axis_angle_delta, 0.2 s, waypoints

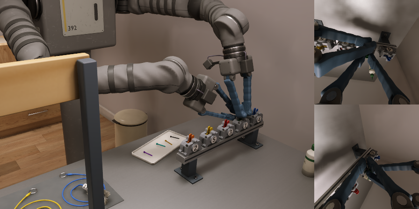R 705 126 113, 36 75 -55, 6 57 82, 4. L 742 125 129, 34 -3 -94, 10 99 0, 8. Camera 1105 -601 477, -65 65 -39, 70 71 3

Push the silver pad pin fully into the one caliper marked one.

right gripper: 0.8
left position: 0.0 0.0 0.1; gripper: 0.8
